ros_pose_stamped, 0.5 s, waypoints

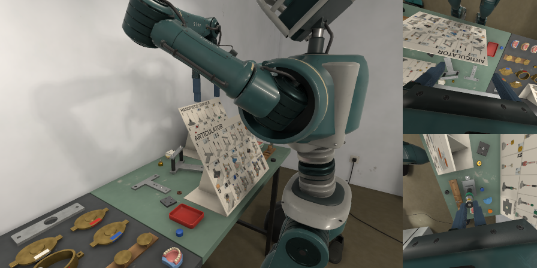R 363 -355 265, -2 -1 -100, 100 4 -2, 16. L 335 61 392, -1 0 -100, 0 100 0, 110. Base. Camera -85 700 510, 54 -78 -32, -82 -57 -1
right_pose: {position: {x: 0.3633, y: -0.3554, z: 0.2651}, orientation: {x: -0.694, y: -0.720, z: 0.009, w: 0.003}}
right_gripper: {position: 0.0158}
left_pose: {position: {x: 0.3347, y: 0.0610, z: 0.3915}, orientation: {x: 0.001, y: -1.000, z: -0.001, w: 0.003}}
left_gripper: {position: 0.1100}
base: {forward: 0.0000, left: 0.0000, turn_left: 0.000}

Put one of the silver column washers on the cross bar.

right_pose: {position: {x: 0.4834, y: -0.2157, z: 0.2431}, orientation: {x: -0.445, y: -0.895, z: 0.007, w: 0.001}}
right_gripper: {position: 0.0000}
base: {forward: -0.0001, left: 0.0000, turn_left: 0.000}
